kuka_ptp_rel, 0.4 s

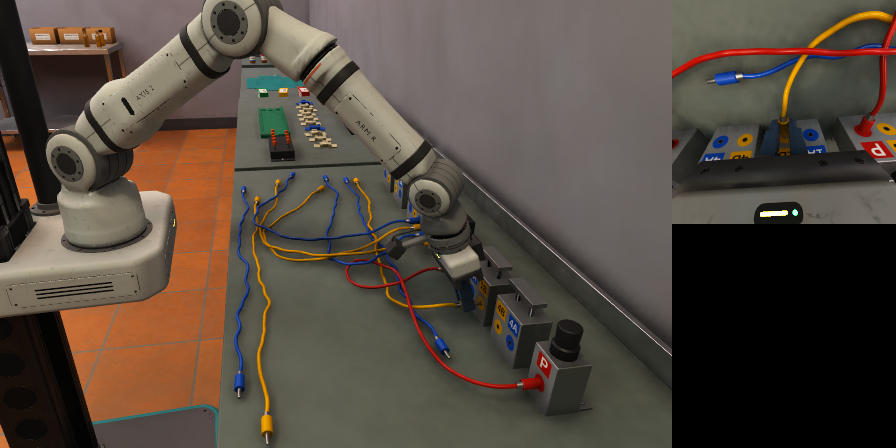R joints 29 49 84 17 31 -39, 676 -310 895, 33 -2 -94, 6 100 0, 13. Torso joints 527. Base. Camera 303 -938 1377, 20 88 -44, 98 -22 1

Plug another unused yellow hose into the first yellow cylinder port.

PTP_REL {A1 -0.71, A2 2.51, A3 -5.02, A4 -1.59, A5 2.38, A6 2.39}
GRIP(0.0)
